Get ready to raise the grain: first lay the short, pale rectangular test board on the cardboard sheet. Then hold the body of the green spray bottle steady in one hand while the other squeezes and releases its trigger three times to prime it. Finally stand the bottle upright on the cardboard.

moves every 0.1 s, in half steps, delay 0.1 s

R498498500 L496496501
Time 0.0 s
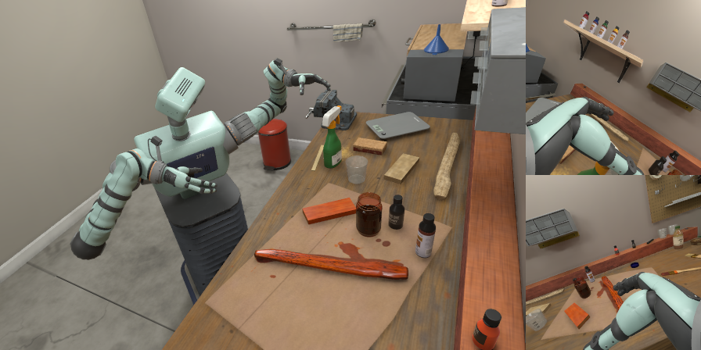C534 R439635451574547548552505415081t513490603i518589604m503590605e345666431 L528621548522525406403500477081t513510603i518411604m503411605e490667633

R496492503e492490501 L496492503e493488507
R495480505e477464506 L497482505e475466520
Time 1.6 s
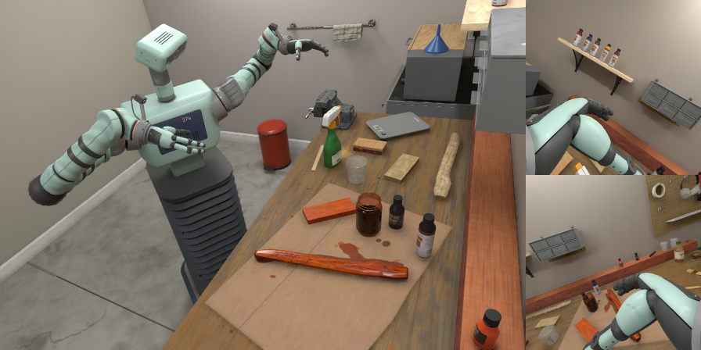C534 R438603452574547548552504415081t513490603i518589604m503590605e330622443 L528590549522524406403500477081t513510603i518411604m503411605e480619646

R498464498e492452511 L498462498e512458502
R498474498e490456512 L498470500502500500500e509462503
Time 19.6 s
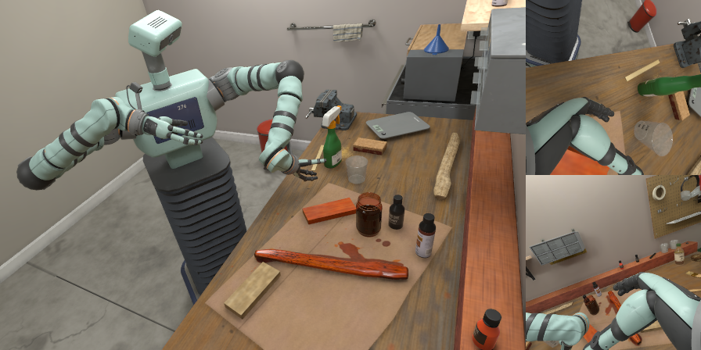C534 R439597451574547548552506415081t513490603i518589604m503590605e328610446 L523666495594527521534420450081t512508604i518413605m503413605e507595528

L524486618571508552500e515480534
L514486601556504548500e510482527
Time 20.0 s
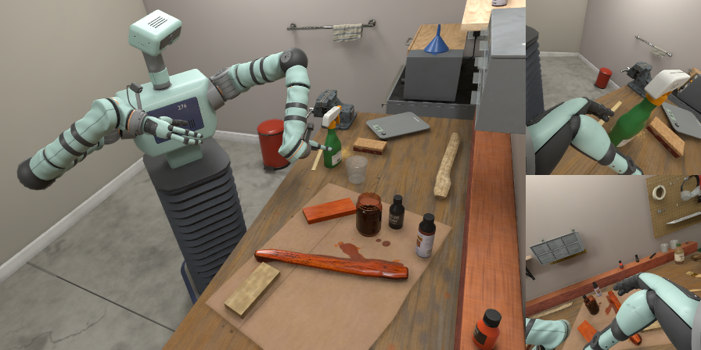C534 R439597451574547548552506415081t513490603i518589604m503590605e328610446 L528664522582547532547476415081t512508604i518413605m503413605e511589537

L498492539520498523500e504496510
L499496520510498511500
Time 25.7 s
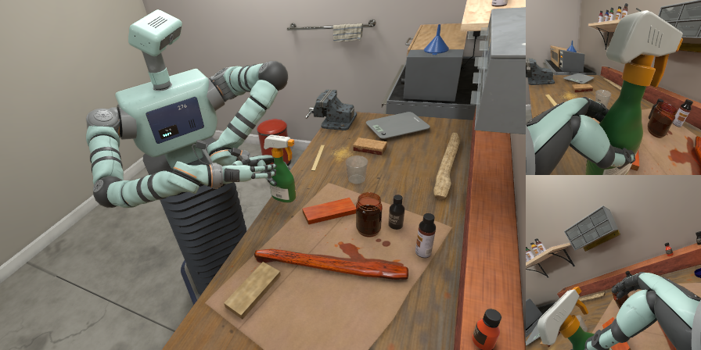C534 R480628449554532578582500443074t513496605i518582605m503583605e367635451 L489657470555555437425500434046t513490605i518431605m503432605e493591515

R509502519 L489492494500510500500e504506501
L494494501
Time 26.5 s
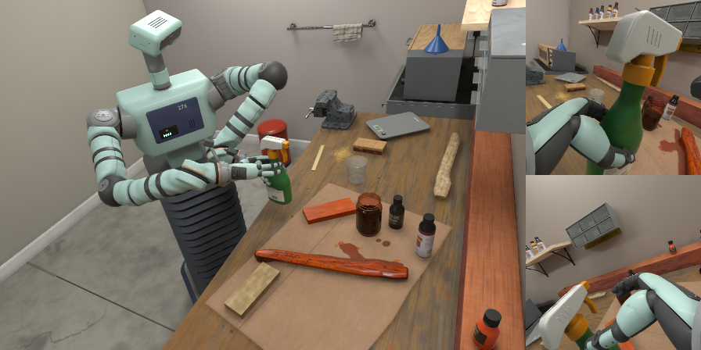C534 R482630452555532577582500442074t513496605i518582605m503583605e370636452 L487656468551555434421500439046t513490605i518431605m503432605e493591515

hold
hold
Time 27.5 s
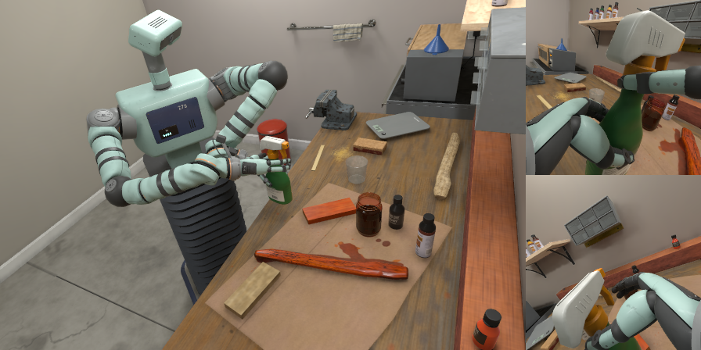C534 R489634463558531576579501439074t513496605i518582605m503583605e373638454 L487656468551555434421500439046t512490605i518431605m503432605e493591515

R499496508
hold
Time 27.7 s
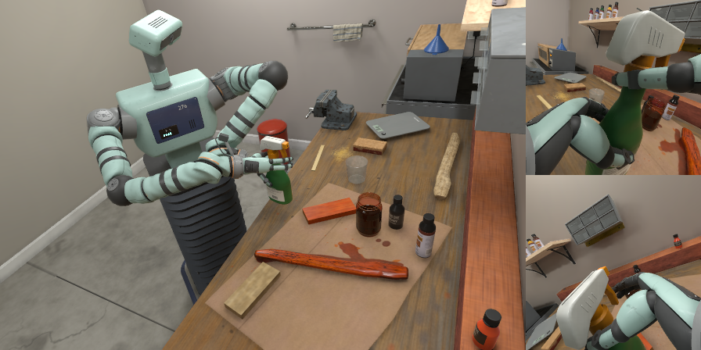C534 R490634464558531576579501439074t513496605i518582605m503583605e374638454 L487656468551555434421500439046t512490605i518431605m503432605e493591515

hold
hold
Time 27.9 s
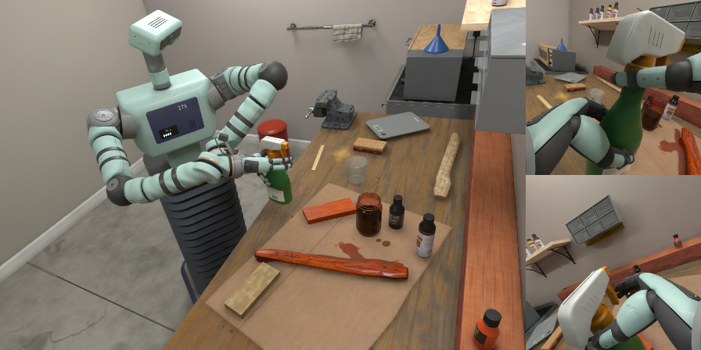C534 R490634464558531576579501439074t513496605i518582605m503583605e374638454 L487656468551555434421500439046t512490605i518431605m503432605e493591515

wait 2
R496498501 Lt506471493i499522496m501508499
hold
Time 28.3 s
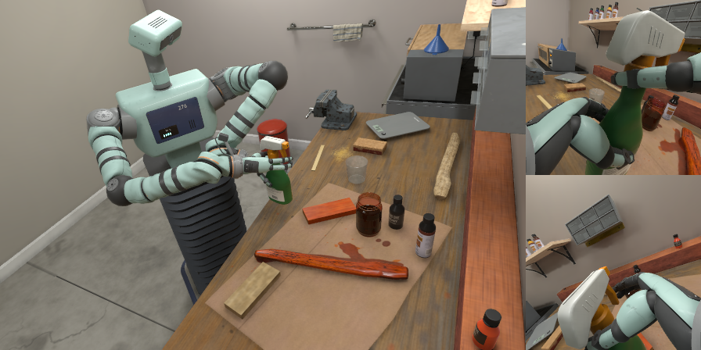C534 R490634464558531576579501439074t513496605i518582605m503583605e374638454 L487656468551555434421500439046t512490605i518431605m503432605e493591515

hold
hold
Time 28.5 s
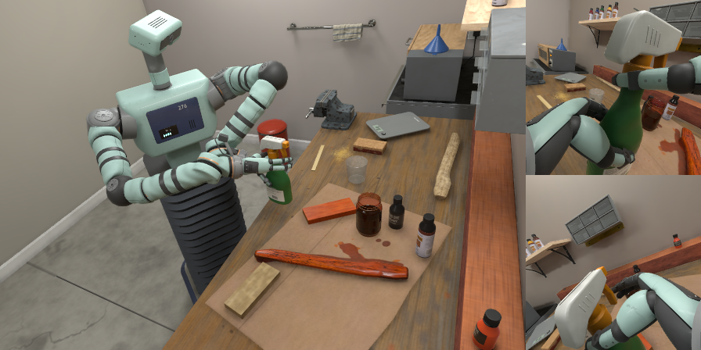C534 R490634464558531576579501439074t513496605i518582605m503583605e374638454 L487656468551555434421500439046t513490605i518431605m504432605e493591515

R497496505t500505500i500495500m500494500
R495496505t500510500i500489500m500489500
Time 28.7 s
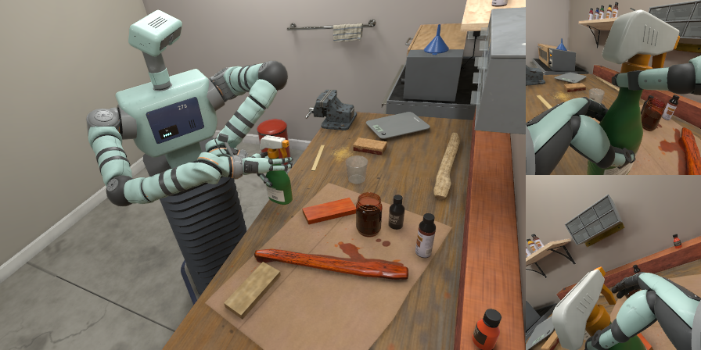C534 R490634464558531576579501439074t513496605i518582605m503582605e374638454 L487656468551555434421500439046t514490605i518431605m504432605e493591515

R493496505t500511500i500489500m500488500
R493496505t500510500i500489500m500488500
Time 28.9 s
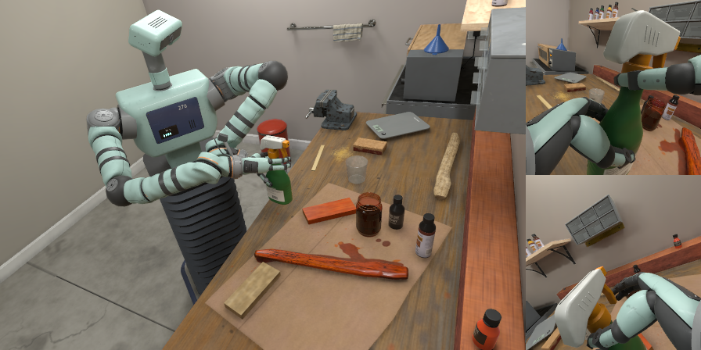C534 R489634464558531576579501439061t513502605i518575605m504575605e374638454 L487656468551555434421500439046t514490605i518431605m504432605e493591515

R493496507t500498500i500502500m500491500
R491496507t501510500i500494500m500498499
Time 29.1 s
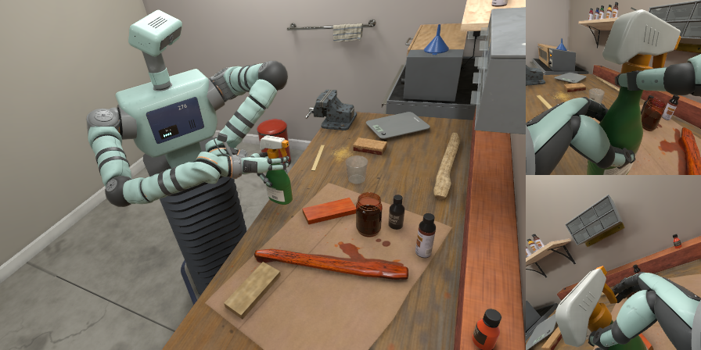C534 R489634464558531576579501439057t512503605i518573605m503571606e374638454 L487656468551555434421500439046t514490605i518431605m504432605e493591515

R491496507t502522498i499488499m500497499
Rt503533495i499481498m500495498 Lt503471493
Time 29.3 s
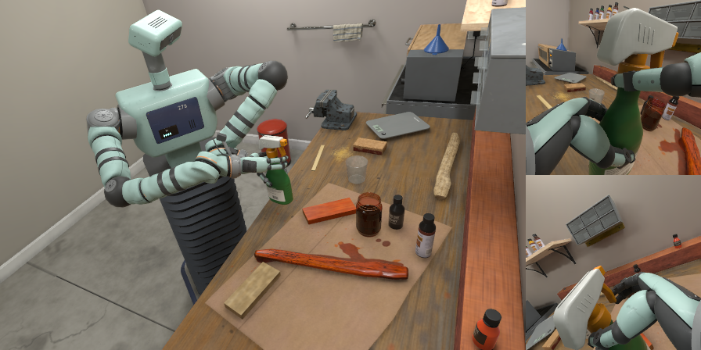C534 R488634465558531576579501439056t512503605i518573605m503570605e373639454 L487656468551555434421500439046t514490605i518431605m504432605e493591515

Rt502529496m500493499
Rt501528494i500477496m500489498
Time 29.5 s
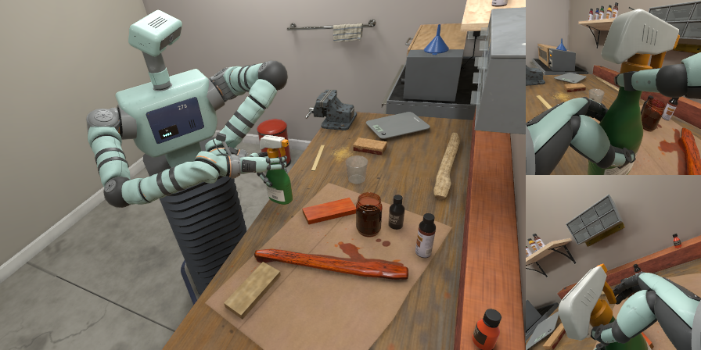C534 R488634465557531576580501439046t514511605i516571605m503568604e373639453 L487656468551555434421500439046t514489605i518431605m504432605e493591515

Rt500526493i501476495m500489498
Rt500526493i501476495m500490499 L497496505
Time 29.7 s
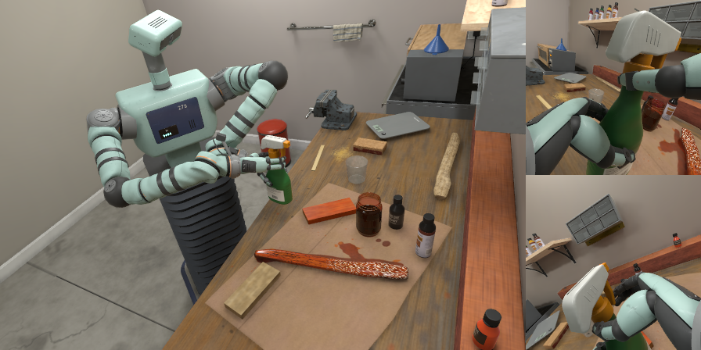C534 R488634465557531576580501439040t515513605i516569605m503563604e372639453 L487656468551555433421500439046t514489605i518431606m504432605e493591515

Rt499521495i501482497m501495499
Rt500508499i500495500m501500500
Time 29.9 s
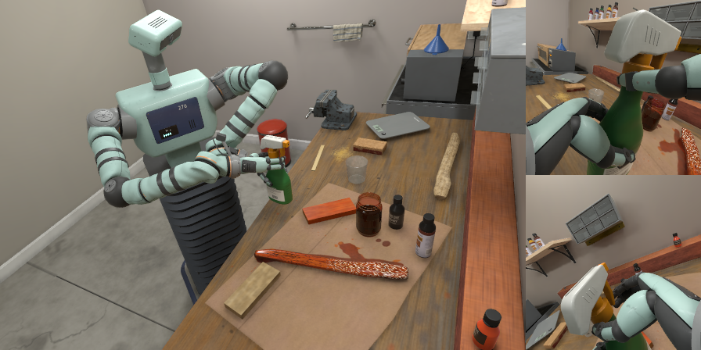C534 R488634465557531576580501439039t514512605i516567605m503560604e373639453 L487656468551555433421500439046t514489605i518431606m504432605e493591515

R500494500t500501500i500502500m500503500
R502494498t501500500i500503500m500504500
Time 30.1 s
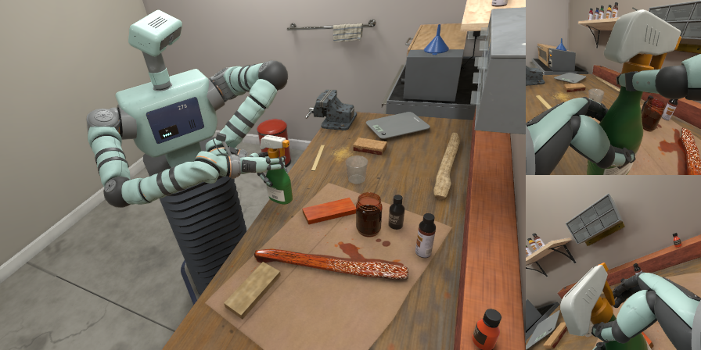C534 R488634465557531576580501439042t514511604i516568605m503562604e373639453 L487656468551555433421500439046t514489605i518431606m504432605e493591515

R502494498t500502500i500502500m500502500
Rt501504500i500501500m500500499
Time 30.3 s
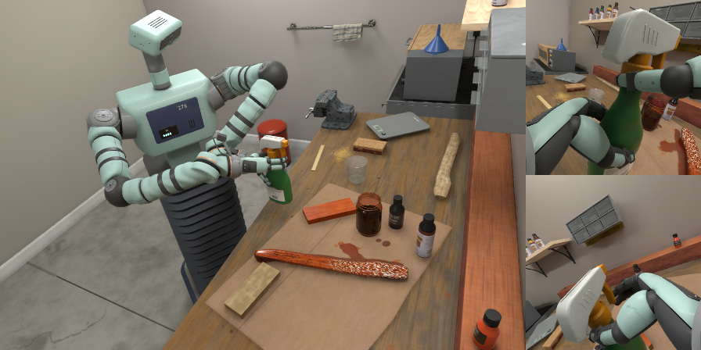C534 R489634465557531576579501439053t514505604i516572605m502568605e373639454 L487656468551555434421500439046t513489605i518431606m504432605e493591515

R500494502t500501500i500503500m501504499
Rt500496500i501509500m501510500
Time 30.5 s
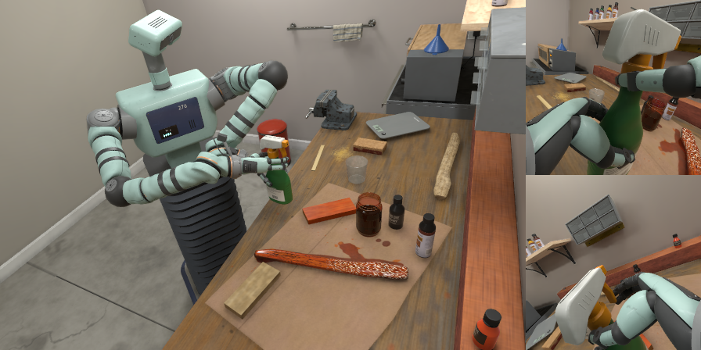C534 R489634464558531576579501439056t514504604i516574605m502570605e373638454 L487656469551555434421500439046t513489605i518431606m504432605e493591515

R498496502t500496500i501509500m502511500
Rt499496500i501506500m502510500
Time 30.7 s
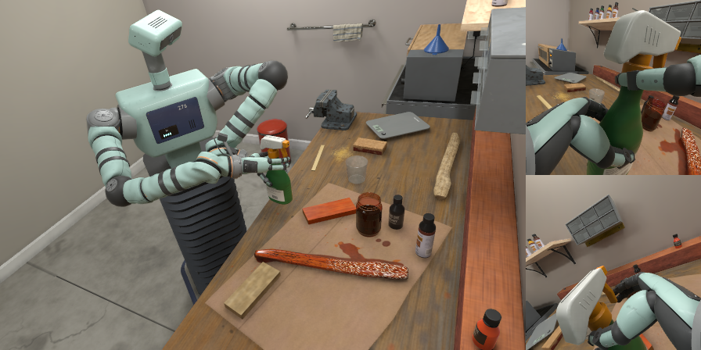C534 R489634464558531576579501439063t513502604i516579605m503575605e374638454 L487656469551555434421500439046t513489605i518431606m504432605e493591515

Rt499498500i501499500m500503500
Rt499504500m500496500
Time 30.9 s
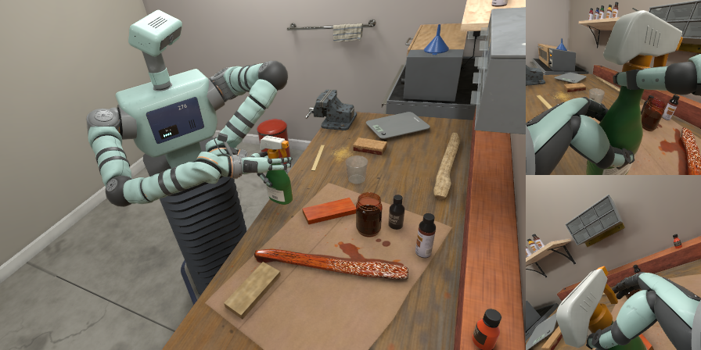C534 R489634464558531576579501439070t513499604i517583605m504581605e374638454 L487656469551555434421500439046t512489604i518431606m504431606e493591515

R495496505t500510500i501492500m499489500
R493496505t500512500i500489500m500487500
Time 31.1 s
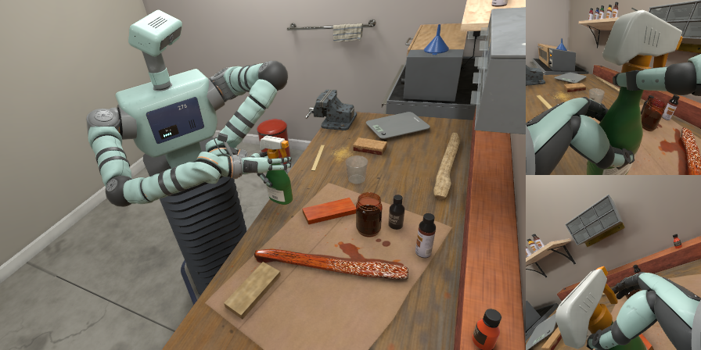C534 R489634464558531576579501439066t513501604i518580605m504579605e374638454 L487656468551555434421500439046t512489604i518431606m504431606e493591515

R493496505t500512500i500489500m500488500
R493496505t500505500i500499500m500499500
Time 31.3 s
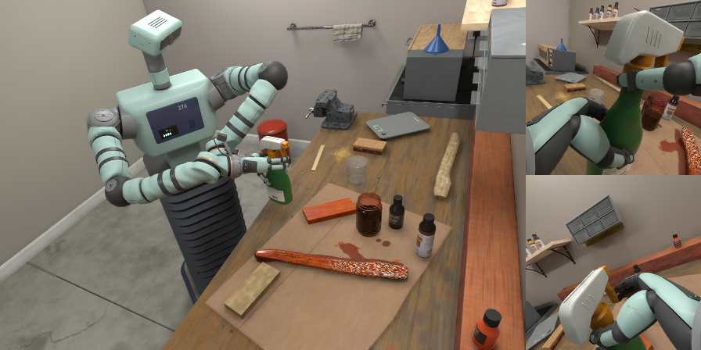C534 R489634465558531576579501439057t513505604i518575605m503573605e373638454 L487656468551555434421500439046t512489604i518431606m504431606e493591515

R493496505t501517499i500494501m500498500
R495498505t502528496i499487500m500495499
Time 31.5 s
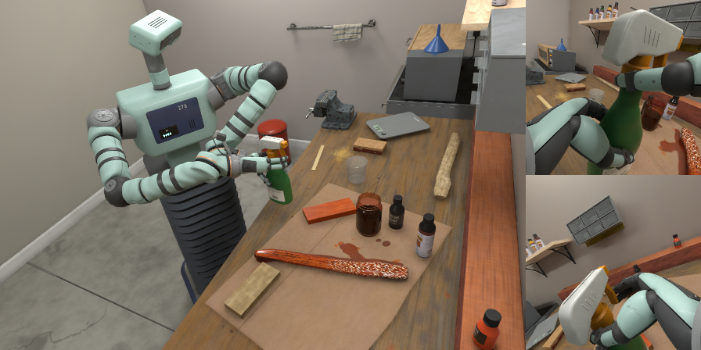C534 R488634465558531576579500439057t512505604i518575605m504573605e373638454 L487656469551555434421500439046t512489604i518431606m504431606e493591515

R495498505t503530495i499482499m500491499
Rt502528494i499479498m500488498
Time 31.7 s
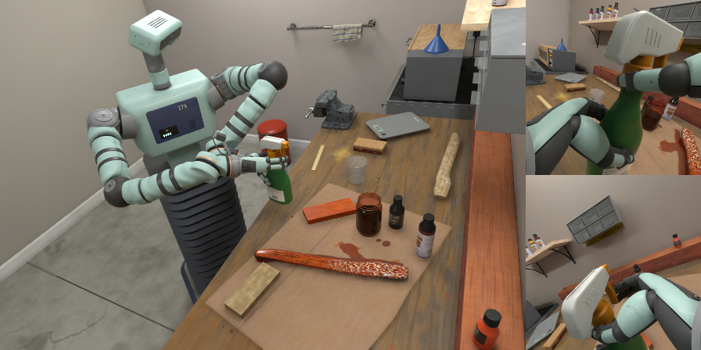C534 R488634465558531576579501439049t513511605i517575606m503571605e373639453 L487656468551555434421500439046t512489605i518431606m504431606e493591515

Rt501526493i500477496m500489498
Rt500525493i501476496m500490498
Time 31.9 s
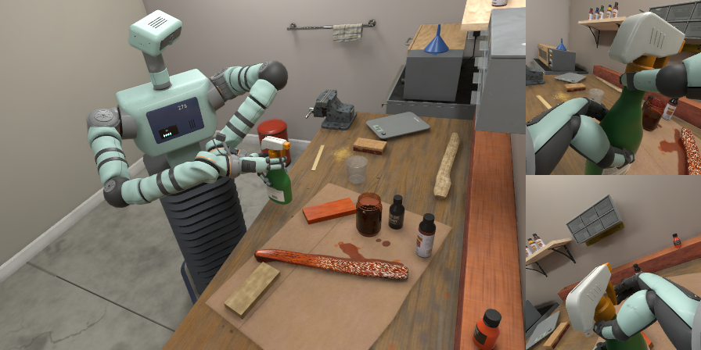C534 R488634465557531576580501439042t514515604i516572606m503567605e372639453 L487656468551555434421500439046t513489605i518431606m504431606e493591515

Rt500520496i501482498m500493499
R500494500t500508499i500495500m500499500
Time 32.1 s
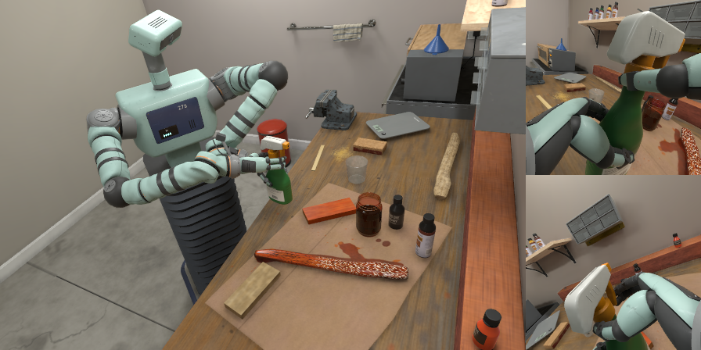C534 R488634465557531576580501439042t514514604i517571605m503565604e372639453 L487656468551555433421500439046t513489605i518431606m504431606e493591515

Rt500501500i500502500m500503500
R502496500t500501500i500503500m500504500
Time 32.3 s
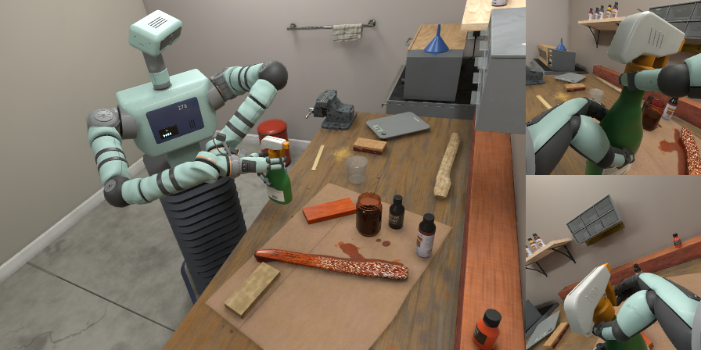C534 R488634465557531576580501440045t514512605i516571605m503566605e373639453 L487656468551555433420500439046t513489605i518431606m504431606e493591515

R502496500t501502499i500502500
R500496500t501504500i500501501m500499500
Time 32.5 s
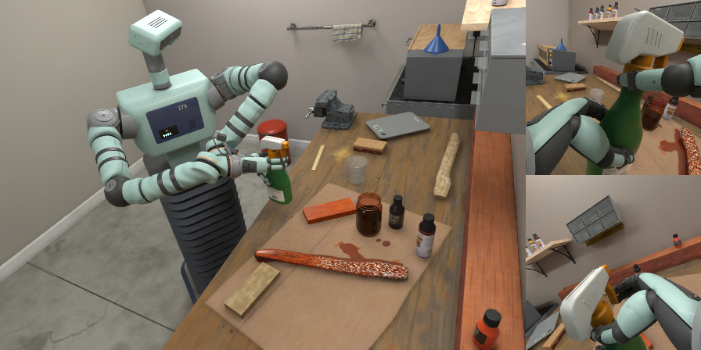C534 R489634465557531576580501439054t513507605i517575605m503572605e373638454 L487656469551555434421500439046t512489604i518431606m504431606e493591515

R500496500t501500500i500504501m501502500
Rt500494500i500507500m501506500
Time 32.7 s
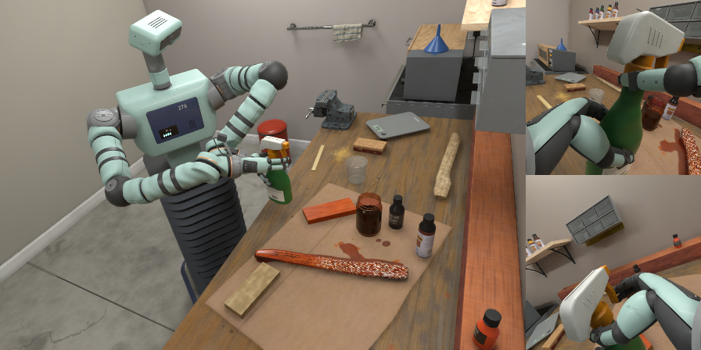C534 R489634464558531576580501439058t513506604i517577606m503574605e373638454 L487656469551555434421500439046t512489604i518431606m504431606e493591515

Rt500493500i501509499m501506500
Rt499493500i501505499
